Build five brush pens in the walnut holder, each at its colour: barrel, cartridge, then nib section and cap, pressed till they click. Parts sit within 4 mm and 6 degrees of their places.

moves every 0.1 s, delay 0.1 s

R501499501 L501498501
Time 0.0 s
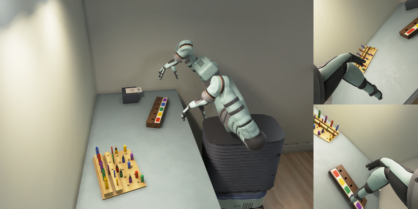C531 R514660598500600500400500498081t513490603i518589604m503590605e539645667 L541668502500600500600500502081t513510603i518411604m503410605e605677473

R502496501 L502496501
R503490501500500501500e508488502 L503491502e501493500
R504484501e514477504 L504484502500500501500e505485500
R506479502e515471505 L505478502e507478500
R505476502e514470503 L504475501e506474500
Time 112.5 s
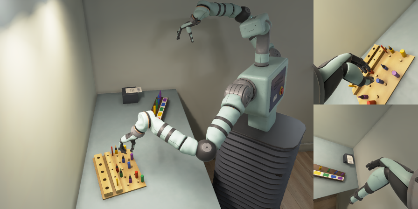C531 R537610621500600500421500562081t513490603i518589604m503590605e622580641 L461706486500600501599500516019t512476605i520445605m506445605e549679458

L489504450499491500500
L489505450499491500500
L490506452500491501500
L493507462500492501500
L495508474499494500500
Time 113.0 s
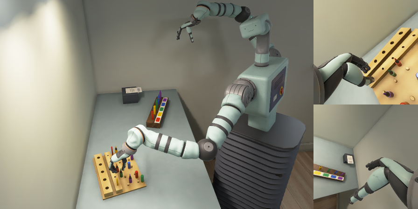C531 R537610621500600500421500562081t513490603i518589604m503590605e622580641 L454710459500600501594499533019t512476605i520445605m506445605e549676456

L498510487
L500511497
L501509501
L501505501
L502502500
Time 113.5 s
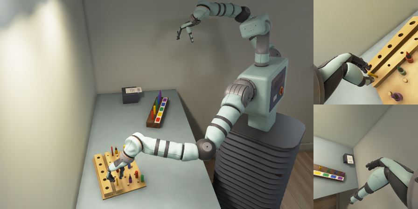C531 R537610621500600500421500562081t513490603i518589604m503590605e622580641 L453716454501600500593499537019t512476605i520445605m506445605e548677457

L502500500
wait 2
L501498501
hold
L501498501
L501498502
hold
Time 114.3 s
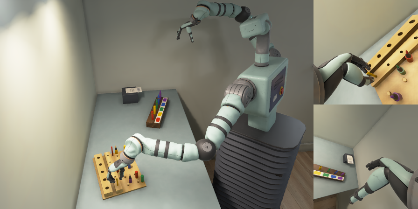C531 R537610621500600500421500562081t513490603i518589604m503590605e622580641 L453717454501600500593499537019t512476605i520445605m506445605e548678457

hold
hold
L502497500t500494500i500505500m500505500
hold
L502498500t500494500i500505500m500505500
Lt500494500i500505500m500505500
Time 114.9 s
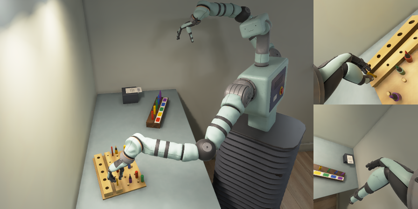C531 R537610621500600500421500562081t513490603i518589604m503590605e622580641 L453717454501600500593499537010t513472605i520449605m506449605e548678457

Lt500494500i500505500m500505500
Lt500494500i500506500m500505500
Li500506500m500505500
Lt500496498i500502499m500501499
L501495500
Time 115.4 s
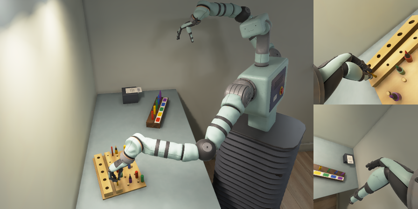C531 R537610621500600500421500562081t513490603i518589604m503590605e622580641 L453717454501600500593499537000t512467606i521455606m506455606e549678457

L501490500i499500499
L502484501
L502480501
L503476505500501500500
L505472514500504500500
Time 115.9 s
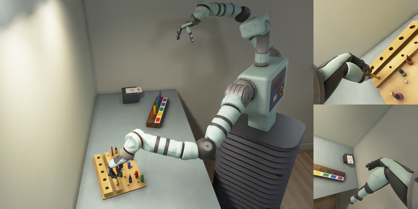C531 R537610621500600500421500562081t513490603i518589604m503590605e622580641 L453710455501600500593499536000t512466604i520454605m506453605e548676456

L508472527500507500500
L510475539500508500500
L512479546500508500500
L513483550501509500500
L513486551501510500500
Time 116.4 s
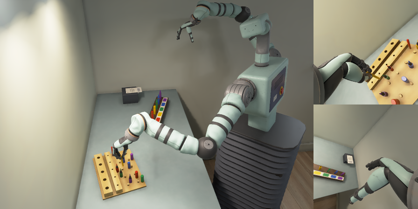C531 R537610621500600500421500562081t513490603i518589604m503590605e622580641 L458698473500600499597500524000t512466604i520454605m506453605e549673454

L513488551501509500500
L514489551501509500500
L514489551501509500500
L514490552500510499500e485498511
L513492552500510499500e483499514
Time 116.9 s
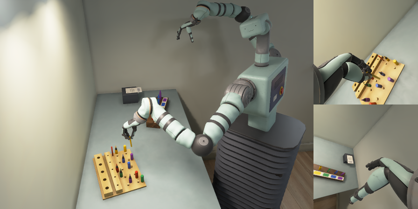C531 R537610621500600500421500562081t513490603i518589604m503590605e622580641 L465692501500600500600500507000t512466604i520454605m506453605e545671457

L513492552501509500500e482498515
L513492552501509500500e481498517
L514493552501509500500e480499521
L514493552501509500500e480500524
L513494552501510500500e479502527
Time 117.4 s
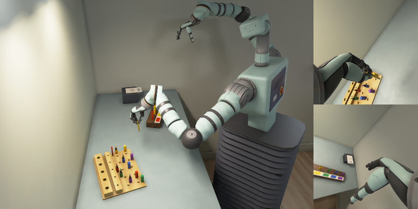C531 R537610621500600500421500562081t513490603i518589604m503590605e622580641 L473689529500600499599500489000t512466604i520454605m506453605e535670466

L513495552501510500500e479503531
L514495552501509500500e480505534
L514494552501509500500e482506537
L514496552501509500500
L513496552501509500500
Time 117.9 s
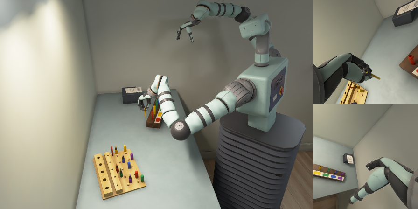C531 R537610621500600500421500562081t513490603i518589604m503590605e622581641 L480687557500600499596500472000t512466604i520454605m506453605e525671483

L514497551501509500500
L514497551500509500500
L514498551501510500500
L514500551501510500500e498507544
L512501545501508500500
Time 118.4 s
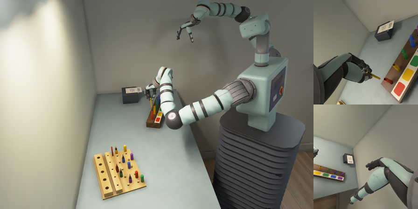C531 R537610621500600500421500562081t513490603i518589604m503590605e622580641 L488687585500600500590500456000t512466604i520454605m506453605e519673505

L510503533501506500500
L507504520500504500500
L504501509500502501500
L502499503
L501499501501500500500
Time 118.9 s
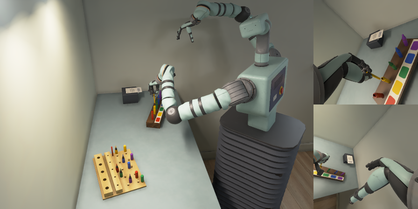C531 R537610621500600500421500562081t513490603i518589604m503590605e622580641 L492689599500600499586500449000t512466604i520454605m506453605e520675519

L501499501
hold
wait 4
L502498499
L502499498
L502499499
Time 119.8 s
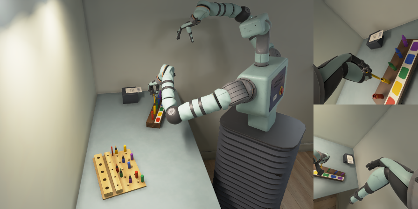C531 R537610621500600500421500562081t513490603i518589604m503590605e622580641 L492689599500600500586500449000t512466604i520454605m506453605e520675519

hold
hold
L503503500502500504500
L504508499504500508500
L504509499
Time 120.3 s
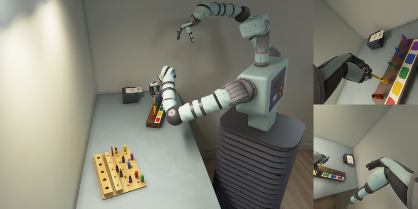C531 R537610621500600500421500562081t513490603i518589604m503590605e622580641 L492691599496600502586505449000t512466604i520454605m506453605e520676518

L502508499501500502500
L501507500
L501504501
L501502501
hold
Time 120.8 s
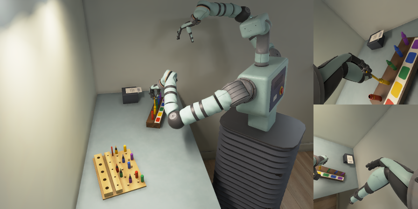C531 R538610621500600500421500562081t513490603i518589604m503590605e622580641 L492695599493600504585509449000t512465604i520454606m506453605e522679515

hold
hold
L502490499
L502483499
L501486500
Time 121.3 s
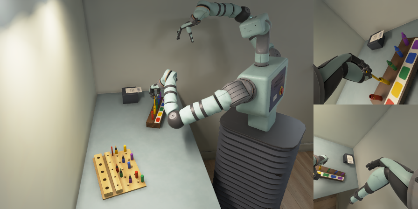C531 R537610621500600500421500562081t513490603i518589604m503590605e622580641 L492693599493600504586508449000t512466604i520454606m506453605e522679515

L501492500
L502495500
hold
L501497500
hold
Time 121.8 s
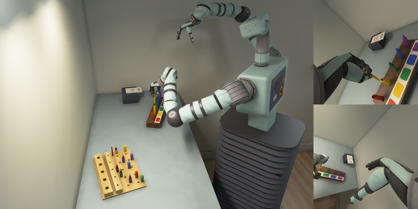C531 R537610621500600500421500562081t513490603i518589604m503590605e622580641 L492690599493600504586508449000t512466604i520454606m506453605e521678516

hold
hold
L502504500505500503500
L502509499509500504500
L502510498507500503500
L502509499
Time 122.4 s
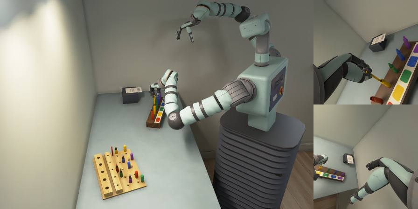C531 R537610621500600500421500562081t513490603i518589604m503590605e622580641 L492692599490599511585514450000t512466604i520454606m506453605e522680513

L502507500
L501504501
hold
hold
hold
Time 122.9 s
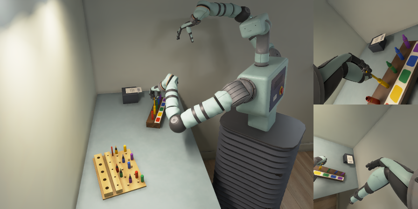C531 R537610621500600500421500562081t513490603i518589604m503590605e622580641 L492696599489598513585516450000t512466604i520454606m506453605e524683511

L502505499
L502513499
L502517500
L501518500
L501515500
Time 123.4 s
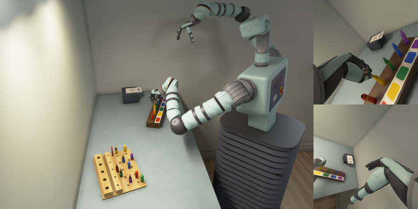C531 R537610621500600500421500562081t513490603i518589604m503590605e622580641 L492702599489598513585516450000t512466604i520454606m506453605e525685510

L502509500
hold
hold
hold
Lt500499500i500501500m500501500
Lt500499500i500501500m500501500
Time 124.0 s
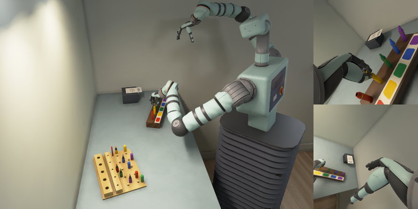C531 R537610621500600500421500562081t513490603i518589604m503590605e622580641 L493706598489598513585516450000t512466604i520454606m506453605e527687509

L501497500t500501500i500499500m500499500
Lt500502500i500498500m500498500
L501497500t500503500i500497500m500497500
L501496500t500503500i500496500m500496500
L501491500t500508500i500491500m500492500
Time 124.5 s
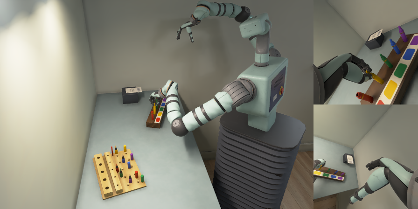C531 R537610621500600500421500562081t513490603i518589604m503590605e622580641 L492706598489598513585516450005t512468604i520452606m506451605e527686509

L500486498i500491499m500491499
L494486487500498500500t501506500i499493499
L487489475499495499500i499497499m500497500
L480493463499493498500i500501500m500502500
L477497456498493498500i500502501m500503501
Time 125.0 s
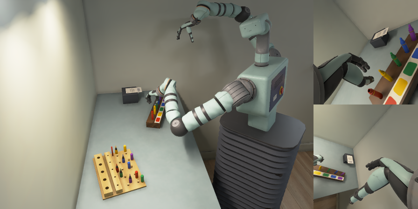C531 R537610621500600500421500562081t513490603i518589604m503590605e622580641 L488701591489599512588515454021t513476604i520442605m506442605e525684506

L476499455498492498500
L475500455499492498500i500502500
L475500455499492498500
L476501455498492498500
L476502455498492498500
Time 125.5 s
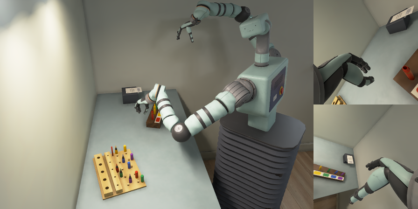C531 R537610621500600500421500562081t513490603i518589604m503590605e622580641 L473701566492599509594510467019t513476604i520445605m506445606e526679489

L475502455498492499500
L476503455498492499500
L476504455498492498500
L476504455498492498500
L476504455498492498500
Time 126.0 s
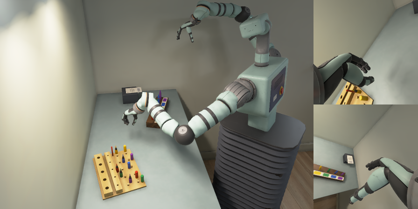C531 R537610621500600500421500562081t513490603i518589604m503590605e622580641 L458704541495600505598505481019t513476604i520445605m506445606e529674477

L476504455498492498500
L476505456498491499500
L476507456498491499500
L477508458498492499500
L482509467499494499500
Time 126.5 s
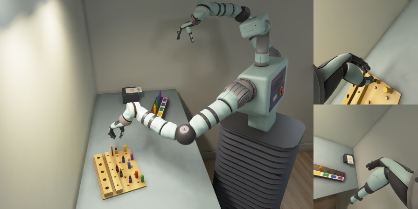C531 R537610621500600500421500562081t513490603i518589604m503590605e622580641 L443708516499600501600501497019t513476604i520445605m506445606e529670474

L489510478499496499500
L496511489
L500511497499499501500
L501509501
L501505501
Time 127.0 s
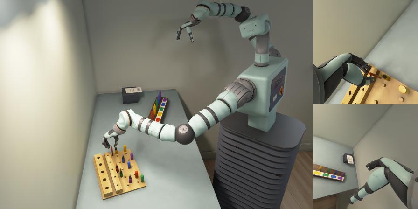C531 R537610621500600500421500562081t513490603i518589604m503590605e622580641 L438715508500600500600500502019t513476604i520445605m506445606e529671475

L502502501
hold
hold
L501498500
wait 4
L502497500
hold
hold
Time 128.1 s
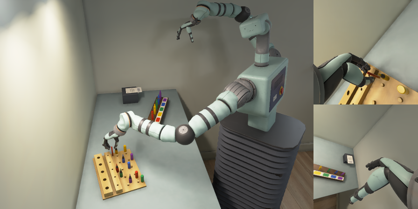C531 R537610621500600500421500562081t513490603i518589604m503590605e622580641 L438717508500600500600500502019t513476604i520445605m506445606e529672476

hold
Lt500496500i500504500m500506500
L502498501
Lt500496500i500505500m500506499
Lt500496500i500505500m500506499
L501497500t500496500i500505500m500505500
Lt500496500i500505500m500505500
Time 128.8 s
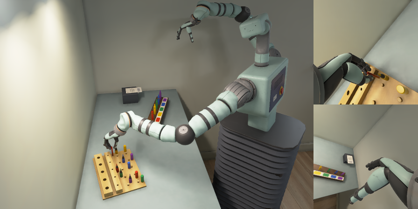C531 R537610621500600500421500562081t513490603i518589604m503590605e622580641 L438717508500600500600500502008t513472604i520451605m506452605e529672476

Lt500496500i500505500m500505500
Lt500496500i500505500
Lt500498499i500501499m499501499
Li499500499
L502495500i499500498
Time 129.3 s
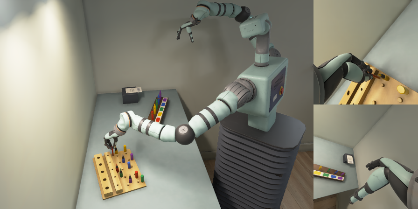C531 R537610621500600500421500562081t513490603i518589604m503590605e622580641 L438716508500600500600500502000t513469605i521455606m506457606e529672476

L502490500i500499499
L502484500t500496499i500501499m500502500
L502480501
L500479508500501500500
L498480520500503500500
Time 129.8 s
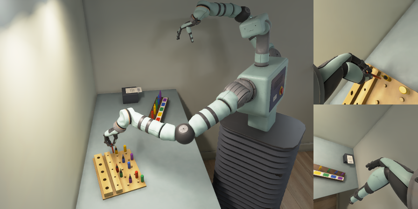C531 R537610621500600500421500562081t513490603i518589604m503590605e622580641 L438711508500600500600500502000t513468604i520455606m505457605e528670475

L502481533500505500500
L512481541500507500500
L521481544500507500500
L526483544500507500500
L528484544501508500500
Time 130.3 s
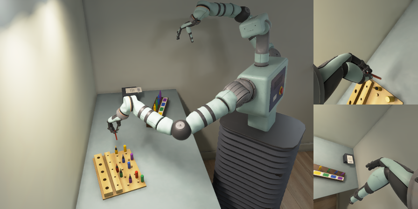C531 R537610621500600500421500562081t513490603i518589604m503590605e622580641 L442702526500600500600500493000t513468604i520455606m505457605e525668480

L530485543501508499500
L531486542500507499500
L532486541500507500500
L533487542501507500500
L533488541501507499500
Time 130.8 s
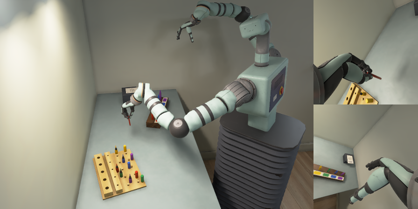C531 R537610621500600500421500562081t513490603i518589604m503590605e622580641 L459694549499600500598500479000t513468604i520455606m505457605e523669484

L534488541500508499500
L534489540500508500500
L534490540500507500500
L535492540500507499500
L532495535501507499500
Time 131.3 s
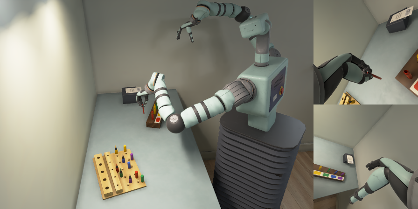C531 R537610621500600500421500562081t513490603i518589604m503590605e622580641 L477689571499600500594500466000t513468604i520455606m505457605e520670495

L524499526501506500500
L515501516500504500500
L508500508
L504499503
hold
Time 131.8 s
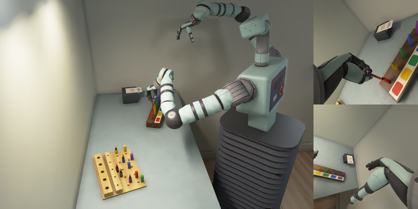C531 R537610621500600500421500562081t513490603i518589604m503590605e622580641 L489689583500600500591500458000t513468604i520455606m505457605e518671504

L502498501
hold
hold
hold
L502503500500500505500
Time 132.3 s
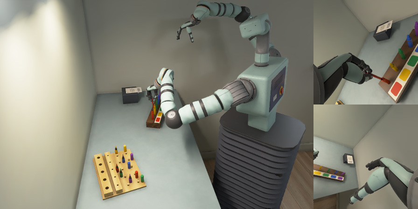C531 R537610621500600500421500562081t513490603i518589604m503590605e622580641 L489689584500600500591500458000t513468604i520455606m505457605e518671504

L502508500499500510500
L503510500499500508500
L502509500
L501507500
L501504500
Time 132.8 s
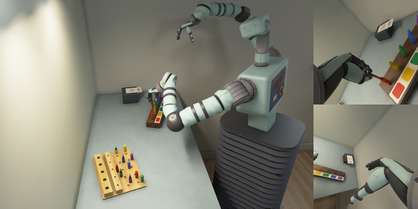C531 R537610621500600500421500562081t513490603i518589604m503590605e622580641 L489694584490600499590509458000t513468604i520455606m505457605e520675503

hold
hold
hold
L502506500
L502514500
L502519500
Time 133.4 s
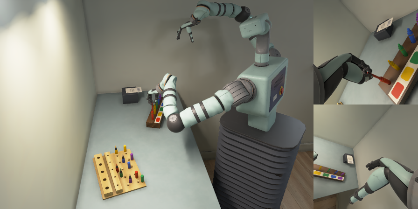C531 R537610621500600500421500562081t513490603i518589604m503590605e622580641 L489696584490600499590509458000t513468604i520455606m505457605e521676502

L502520500
L502515500
L501509500
L501503501
hold
